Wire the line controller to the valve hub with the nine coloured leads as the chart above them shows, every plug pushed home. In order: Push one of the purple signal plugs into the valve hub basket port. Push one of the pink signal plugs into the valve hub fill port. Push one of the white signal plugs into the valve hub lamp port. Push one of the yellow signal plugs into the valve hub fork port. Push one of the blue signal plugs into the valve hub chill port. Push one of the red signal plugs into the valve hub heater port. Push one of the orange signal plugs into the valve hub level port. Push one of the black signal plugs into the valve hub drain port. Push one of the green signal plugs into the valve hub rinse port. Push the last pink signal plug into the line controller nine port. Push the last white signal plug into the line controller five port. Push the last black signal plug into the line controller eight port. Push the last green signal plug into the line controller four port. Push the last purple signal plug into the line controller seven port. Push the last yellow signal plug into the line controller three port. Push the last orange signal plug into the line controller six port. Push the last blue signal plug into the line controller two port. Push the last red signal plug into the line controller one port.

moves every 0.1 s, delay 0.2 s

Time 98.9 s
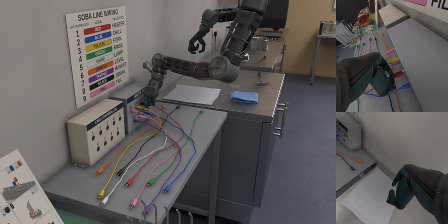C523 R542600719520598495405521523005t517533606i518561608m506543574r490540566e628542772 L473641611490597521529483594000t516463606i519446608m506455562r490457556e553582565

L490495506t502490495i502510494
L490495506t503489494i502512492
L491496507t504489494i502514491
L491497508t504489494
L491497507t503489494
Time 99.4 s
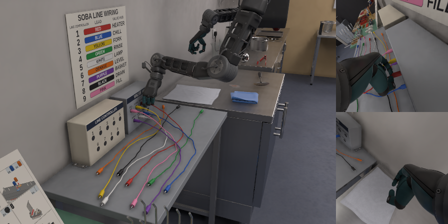C523 R542600719520598495405521523005t517533606i518561608m506543574r490540566e628542772 L472641612491598520528483594000t516461606i521445609m506455562r490457556e552582567

hold
L493498503
L497498502
L500499500
L503500498
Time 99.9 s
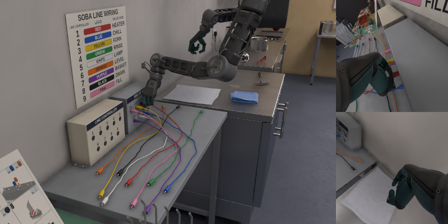C523 R542600719520598495405521523005t517533606i518561608m506543574r490540566e628542772 L471641613490597520529483594000t515461605i519445609m506455562r490457556e551582568

L504500498
Lt502490494i502512492
L502501499t502488494i502513492
L502501499t502488493i502513491
hold
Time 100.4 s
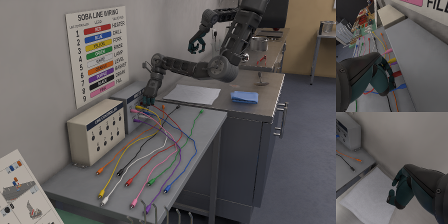C523 R542600720520598495405521523005t517533606i518561608m506543574r490540566e628542772 L472641612490597521529483594000t517462606i519446609m506455562r490457556e553582566

hold
L501500500
L500500500t501493496i501507494m500501503r500501502
Lt501502499i500497498m500502507r500501505
Lt501508502i499491499m500502511r500501507
Lt500509503i498491500m500501508r500500507
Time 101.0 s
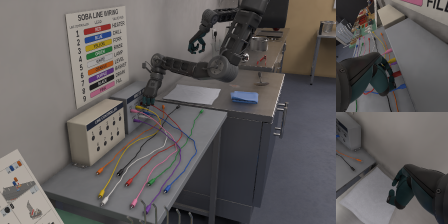C523 R542600719520598495405521523005t517533606i518561608m506543574r490540566e628542772 L472641612490597521529483594000t517462606i520446609m506455563r490458556e553582567

L500498500t500507501m500500505r500501505
L502493499t500502499i499498500r500501503
L505487499
L511483502500502500500
L517482510500506501500e506500490
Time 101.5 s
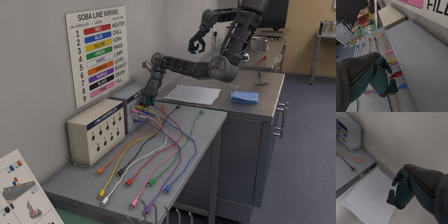C523 R542600719520598495405521523005t517533606i518561608m506543574r490540566e628542772 L472639612490597521529483594009t518470607i518436608m507457574r490460566e553582566

L522488526500512502500e506501494
L522496541500518504500t500498500
L520504551500524505500t500496499i500503499m500500499
L516509552500529506500t500498500i500503500m500499500
L513514551500531506500t500497498i501504498m500500499r500500499
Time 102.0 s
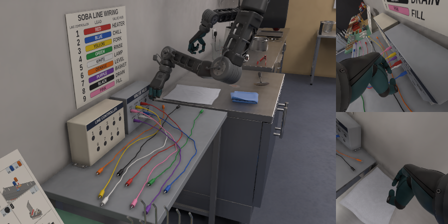C523 R542600719520598495405521523005t517533606i518561608m506543574r490540566e628542772 L480633621490597522544484589008t518470606i518436608m507457574r490460566e556583564

L512518550500531506500t500501500i500500501m500500501r500500501e495499506
L516522547501530506500t500497499i500504499m500500499r500500499e496499504
L519526542501530506500t500502501i500499501m500500501r500500501e497499502
L510530538501531506500t500501501
L498531536501530506500
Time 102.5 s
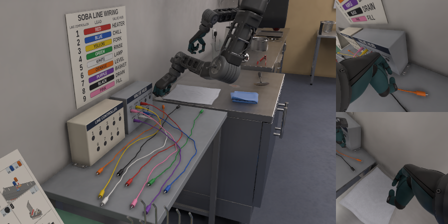C523 R542600719520598495405521523005t517533606i518561608m506543574r490540566e628542772 L490642649494596527586492550002t518466605i518441607m507457573r490460566e555583568

L493528525501526505500
L497524513501520504500
L500515503500512502500
L499506500
hold
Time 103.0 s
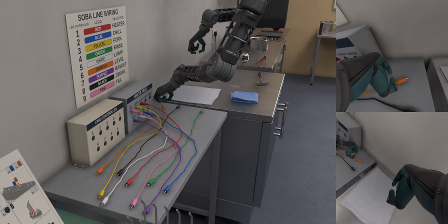C523 R542600719520598495405521523005t517533606i518561608m506543574r490540566e628542772 L491656662498596529600500509005t518467606i518439608m507457575r490460566e551582571

hold
hold
L501511503
L501522505
L502526505e501502514
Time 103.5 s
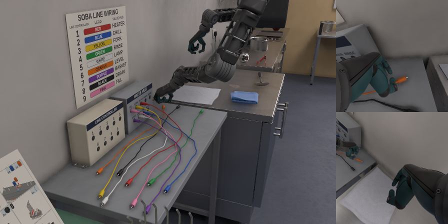C523 R542600719520598495405521523005t517533606i518561608m506543574r490540566e628542772 L490657662498596529600500507005t518467606i518439608m507457575r490460566e551582570

L501520503e500500511
L499513500
L500508500t500495500i500505500
L500505500
L500503500i501505500
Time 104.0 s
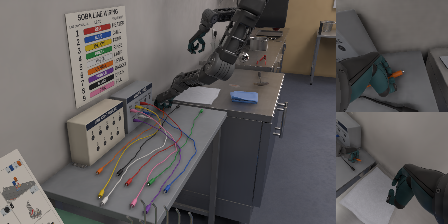C523 R542600719520598495405521523005t517533606i518561608m506543574r490540566e628541772 L491667664498596529600500507004t518467607i518439608m507457575r490460566e551582576

Li501505500
Lt500501499i500502499m500500499r500500499
Lt501496496i501506496m500500497r500500497
L500500500t501491494i502509494
L500496500t501491495i502508495m500500497r500500497
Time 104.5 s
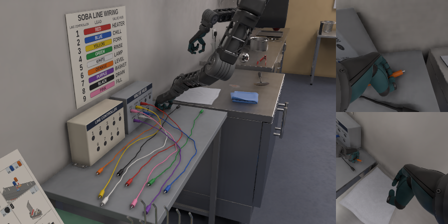C523 R542600719520598495405521523005t517533606i518561608m506543574r490540566e628541772 L491667664498596529600500507000t518464606i519444608m507457574r490460566e551582577

L500492500t500494498i500505498m500500497r500500497
L500488499t500496499i499504499m500500497r500500497
L500485500m500500497r500500497
L500489500t501495498i501505498m500500497r500500497
Lm500500497
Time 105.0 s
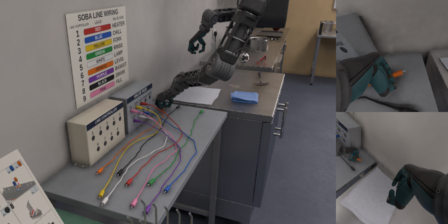C523 R542600719520598495405521523005t517533606i518561608m506543574r490540566e628541772 L491664664498596529600500507000t517463606i519446607m507457569r490460561e551582576

Lm500500497r500499497
L500500500
Lm500499498
L500496498500498500500m500499498r500499499
L501490494501494499500
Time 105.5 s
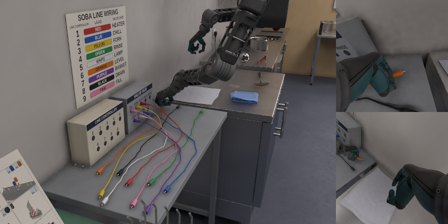C523 R542600719520598495405521523005t517533606i518561608m506543574r490540566e628541772 L491662664498596529600500507000t517463606i519446608m507457565r490459557e551582574

L502487487501488498500
L503487479500481496500e508503492
L504489474500476495500e511504493
L504491471500474495500t501493497i501506497m500499500r499499500e513504495
L504494469500473495500t501492496i501508496e514505496
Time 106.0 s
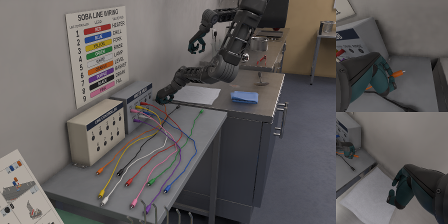C523 R542600719520598495405521523005t517533606i518561608m506543574r490540566e628541772 L492657658496596529596496526000t517463606i519446608m507456563r490458556e554583571

L503496469500474495500t502491495i502509495e512504498
L503498469500474495500t501490495i502510494e511504499
L502498469500474495500t502488494i502511493
L501500469500474495500
L500501470500474495500i501511493
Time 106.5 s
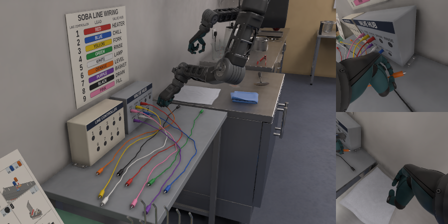C523 R542600719520598495405521523005t517533606i518561608m506543574r490540566e628541772 L493654642492596527574488566000t517463605i521447608m507455563r489457556e560585569

L498502472499475496500t502490495i501510494
L495503474499477496500t501494498i501506497m500500499
L491504480500481496500t501495498i501505497
L488504489500485497500
L486503498500491498500e488497512
